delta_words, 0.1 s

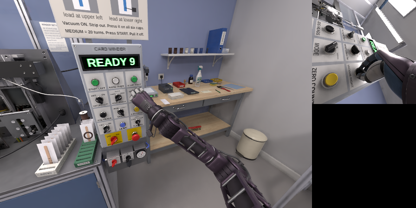R -88 180 449, -35 0 94, -66 -71 -25, 10, tips 13 26 105, 18 49 106, 3 49 106, -11 48 102, -23 50 92. Base. Head -20 26. Camera 496, 0 44 90, 100 0 0

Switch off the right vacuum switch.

R right 0 close 10t500506500i500494500m500494500r500495500l500494500 B500500500
